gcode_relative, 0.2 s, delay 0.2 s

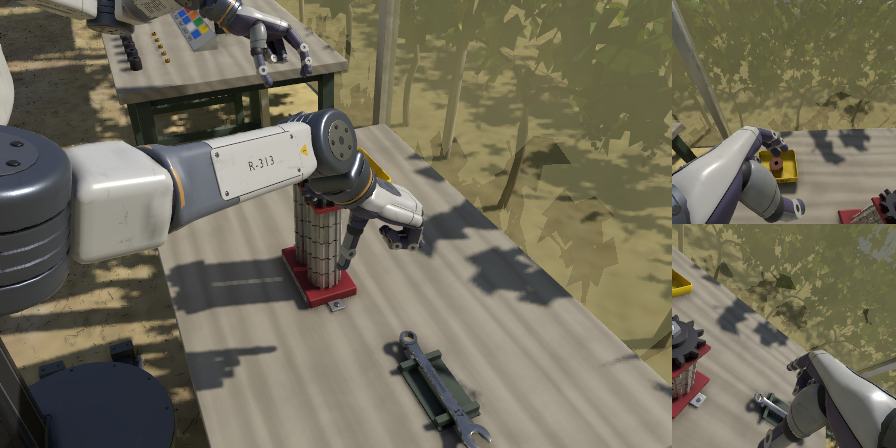R 562 -387 200, 0 0 -100, 100 0 0, 71, tips 15 -12 123, 15 106 124, 6 43 74, -10 40 66, -21 39 60. L 576 40 292, 15 -55 -82, -96 -26 0, 69, tips 15 -5 124, 24 -89 126, 6 -89 125, -10 -40 66, -21 -39 59. Base. Camera 274 -877 677, 32 73 -61, 92 -40 1

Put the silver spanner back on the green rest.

M2
